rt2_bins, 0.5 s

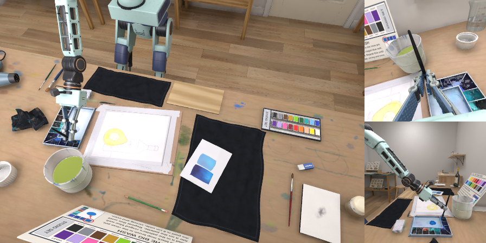R 800 32 88, 78 10 -61, 12 -99 -1, 8. Base. Camera 1142 615 936, -52 -17 -84, -28 96 -2

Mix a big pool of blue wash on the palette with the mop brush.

0 97 110 126 128 128 128 255 128 128 128
